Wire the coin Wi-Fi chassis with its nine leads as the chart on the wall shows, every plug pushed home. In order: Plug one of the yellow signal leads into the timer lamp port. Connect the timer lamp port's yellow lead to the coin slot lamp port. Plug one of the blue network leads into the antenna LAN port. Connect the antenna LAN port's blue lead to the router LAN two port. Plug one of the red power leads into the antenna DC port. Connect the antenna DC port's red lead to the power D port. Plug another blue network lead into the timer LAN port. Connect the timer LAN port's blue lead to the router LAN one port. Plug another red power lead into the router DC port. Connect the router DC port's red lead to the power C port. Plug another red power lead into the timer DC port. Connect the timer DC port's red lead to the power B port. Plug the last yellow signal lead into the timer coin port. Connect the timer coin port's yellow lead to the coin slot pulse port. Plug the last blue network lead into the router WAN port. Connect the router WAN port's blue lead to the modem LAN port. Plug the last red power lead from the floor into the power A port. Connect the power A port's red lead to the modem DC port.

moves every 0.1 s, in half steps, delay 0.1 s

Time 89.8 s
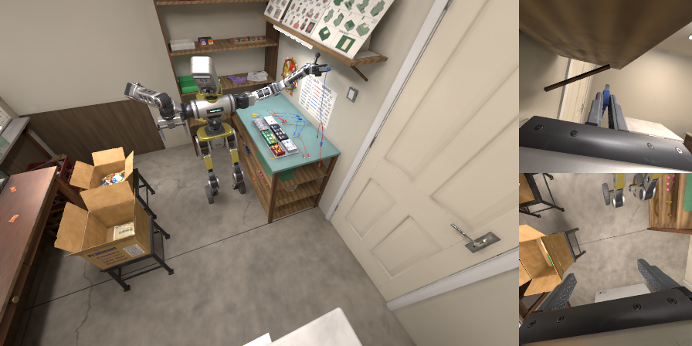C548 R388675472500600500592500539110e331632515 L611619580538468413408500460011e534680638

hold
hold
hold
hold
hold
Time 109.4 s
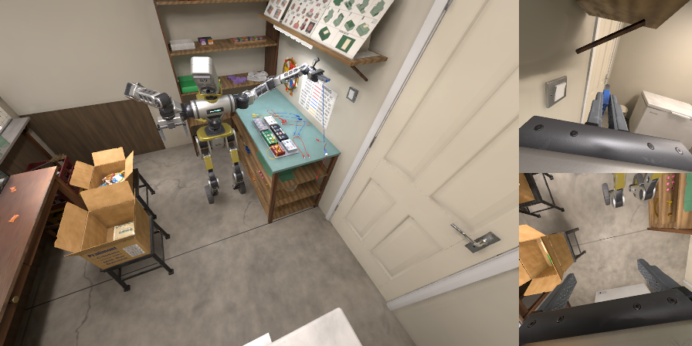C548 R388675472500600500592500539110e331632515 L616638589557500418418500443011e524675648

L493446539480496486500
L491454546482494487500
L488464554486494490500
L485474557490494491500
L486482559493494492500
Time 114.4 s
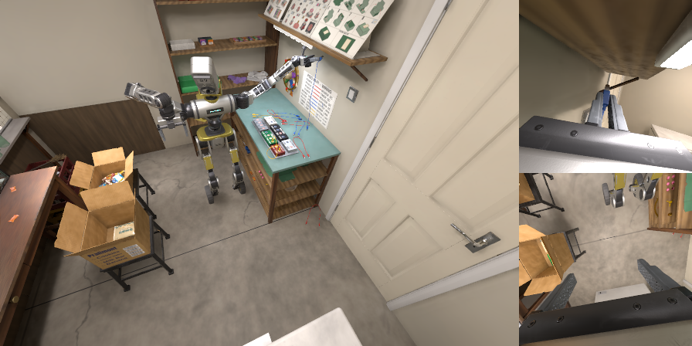C548 R388675472500600500592500539110e331632515 L608619628565468431427500431011e516681656

hold
hold
hold
hold
hold
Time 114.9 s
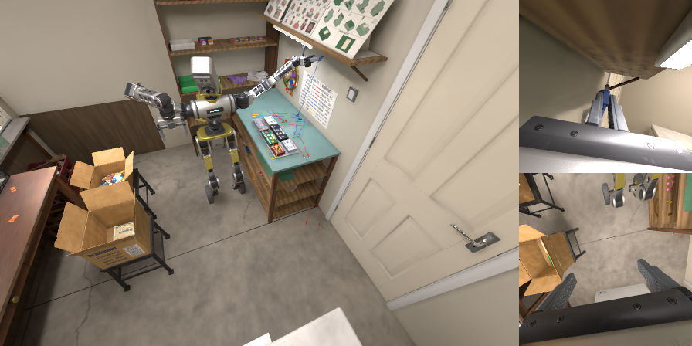C548 R388675472500600500592500539110e331632515 L608619628565468431427500431011e516681656

hold
hold
hold
hold
hold
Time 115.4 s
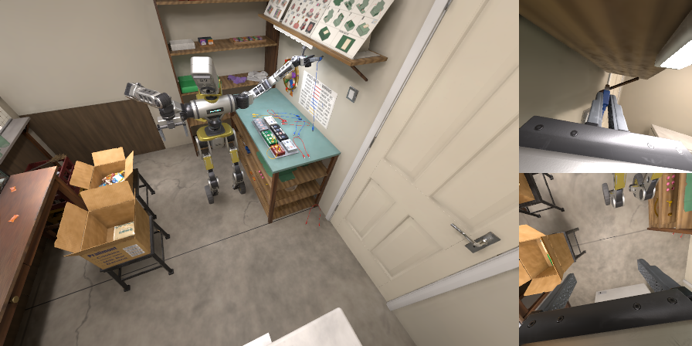C548 R388675472500600500592500539110e331632515 L608619628565468431427500431011e516681656

hold
hold
hold
hold
hold
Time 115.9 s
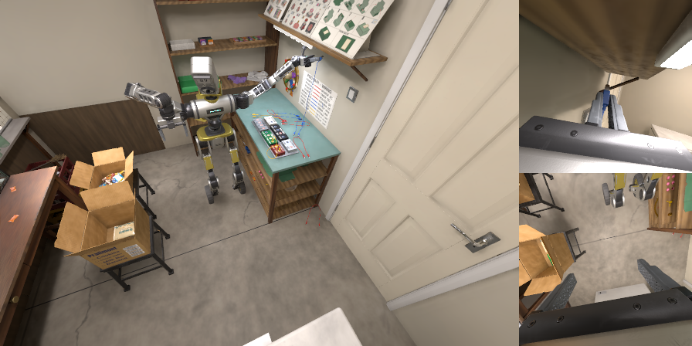C548 R388675472500600500592500539110e331632515 L608619628565468431427500431011e516681656

hold
hold
hold
hold
hold
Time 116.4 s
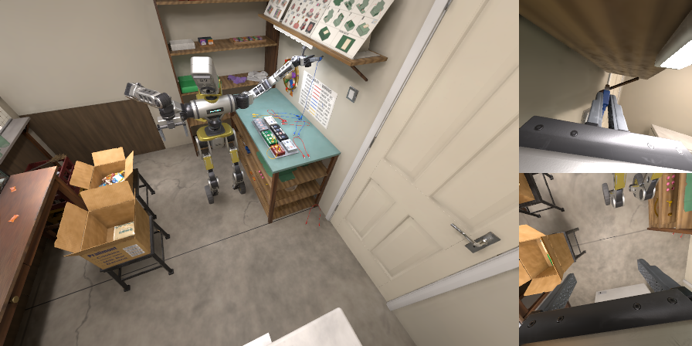C548 R388675472500600500592500539110e331632515 L608619628565468431427500431011e516681656

hold
hold
hold
hold
hold
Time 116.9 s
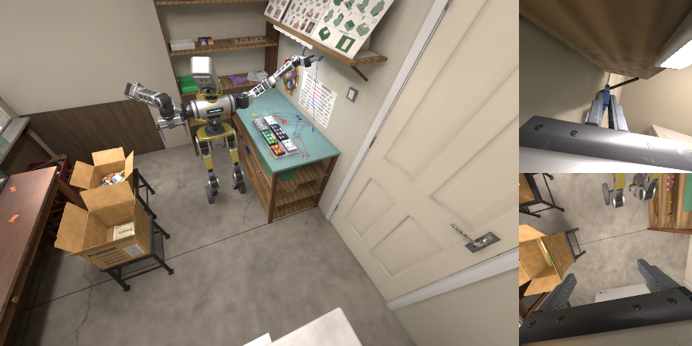C548 R388675472500600500592500539110e331632515 L608619628565468431427500431011e516681656

hold
hold
hold
hold
hold
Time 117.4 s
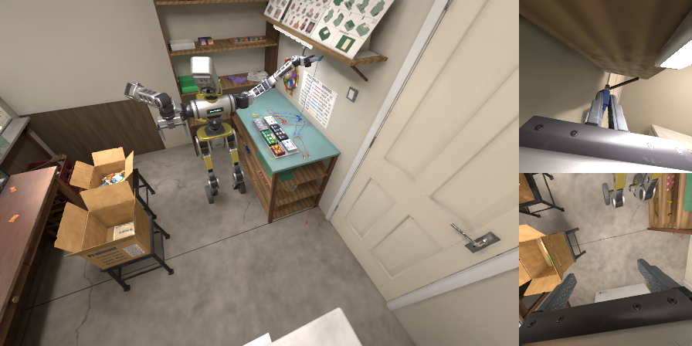C548 R388675472500600500592500539110e331632515 L608619628565468431427500431011e516681656

hold
hold
hold
hold
hold
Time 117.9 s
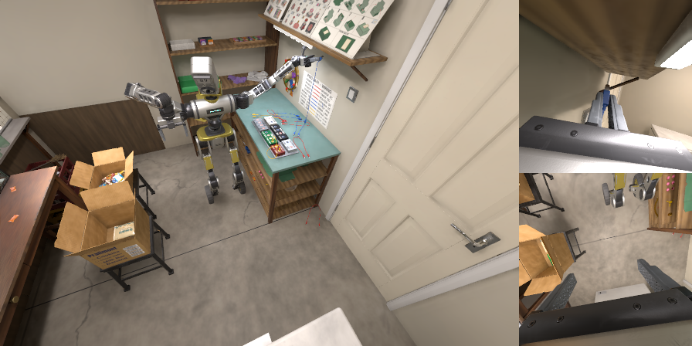C548 R388675472500600500592500539110e331632515 L608619628565468431427500431011e516681656

hold
hold
hold
hold
hold
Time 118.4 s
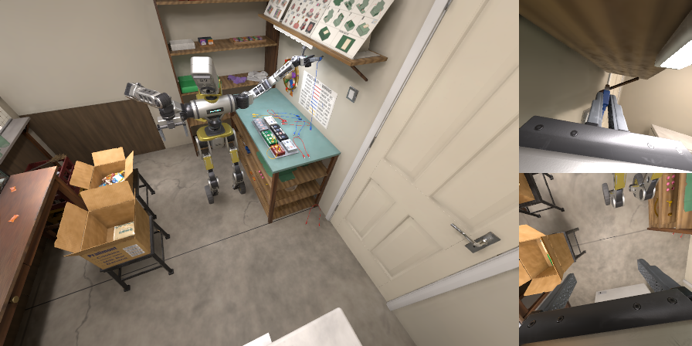C548 R388675472500600500592500539110e331632515 L608619628565468431427500431011e516681656

hold
hold
hold
hold
hold
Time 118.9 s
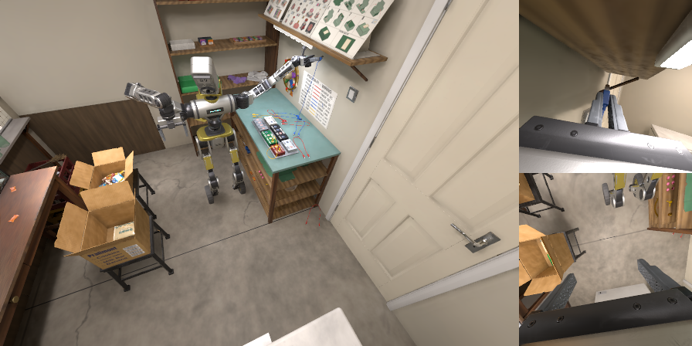C548 R388675472500600500592500539110e331632515 L608619628565468431427500431011e516681656

hold
hold
hold
hold
hold
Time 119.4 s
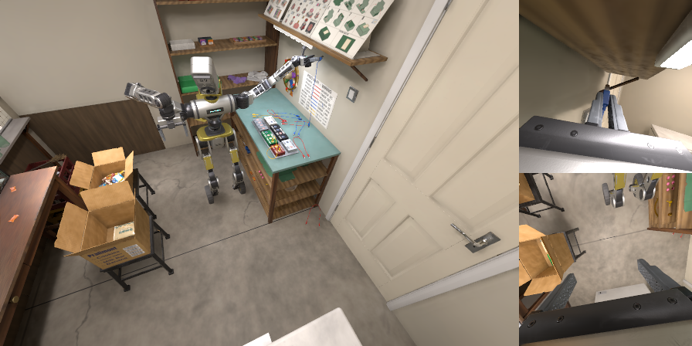C548 R388675472500600500592500539110e331632515 L608619628565468431427500431011e516681656

hold
hold
hold
hold
hold
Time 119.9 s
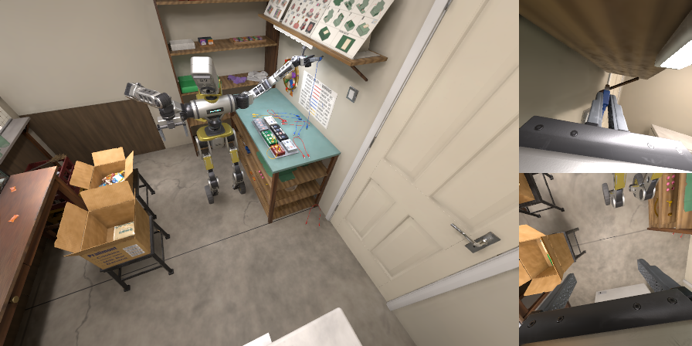C548 R388675472500600500592500539110e331632515 L608619628565468431427500431011e516681656

hold
hold
hold
hold
hold
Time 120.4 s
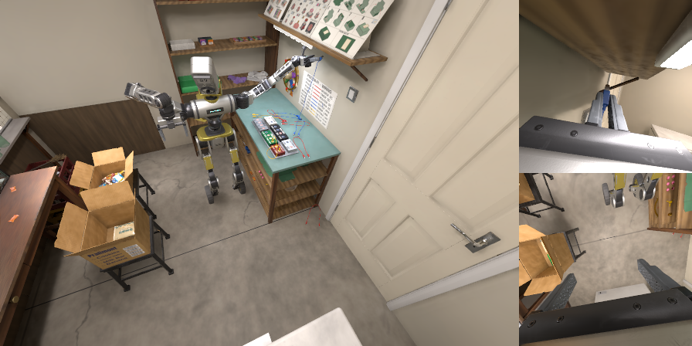C548 R388675472500600500592500539110e331632515 L608619628565468431427500431011e516681656

hold
hold
hold
hold
hold
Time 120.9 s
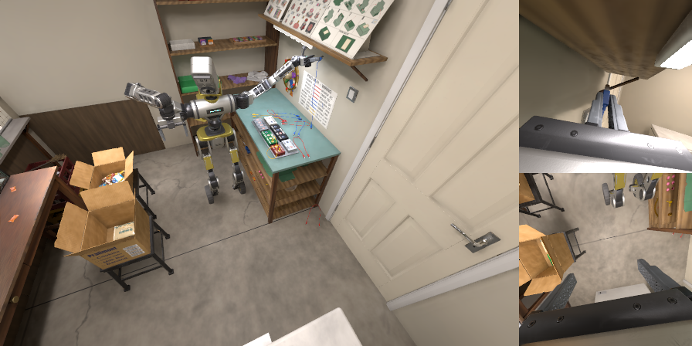C548 R388675472500600500592500539110e331632515 L608619628565468431427500431011e516681656

hold
hold
hold
hold
hold
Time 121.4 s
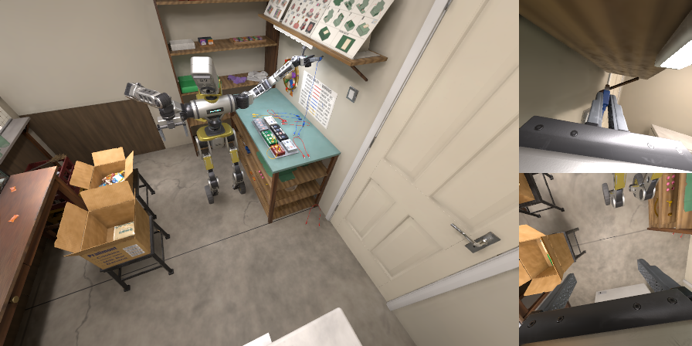C548 R388675472500600500592500539110e331632515 L608619628565468431427500431011e516681656

hold
hold
hold
hold
hold
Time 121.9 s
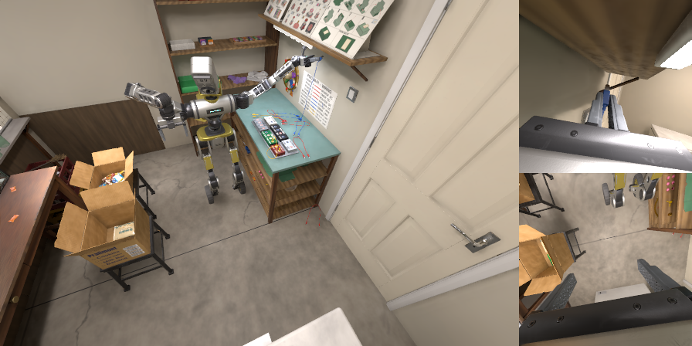C548 R388675472500600500592500539110e331632515 L608619628565468431427500431011e516681656

hold
hold
hold
hold
hold
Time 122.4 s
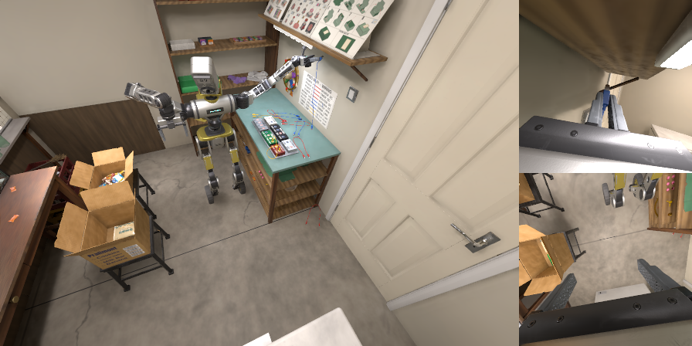C548 R388675472500600500592500539110e331632515 L608619628565468431427500431011e516681656

hold
hold
hold
hold
hold
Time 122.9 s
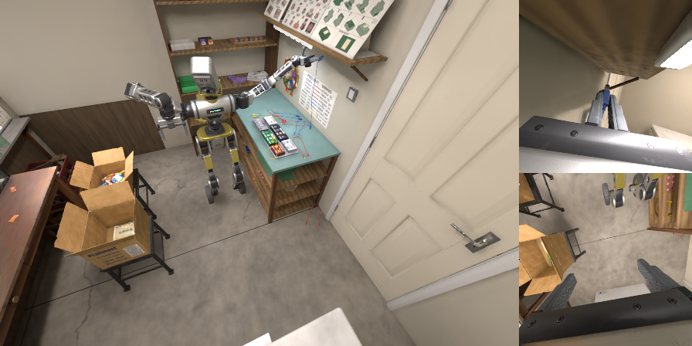C548 R388675472500600500592500539110e331632515 L608619628565468431427500431011e516681656

hold
hold
hold
hold
hold
